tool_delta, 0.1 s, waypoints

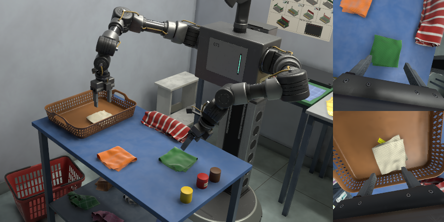R -254 831 1633, 0 100 0, 66 0 75, 70. L 158 840 1325, -37 90 24, 61 4 79, 89. Base. Camera 947, 3 47 88, 100 -7 0

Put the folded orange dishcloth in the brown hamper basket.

R438475490500500500500 L499500500501500500500 B500500500
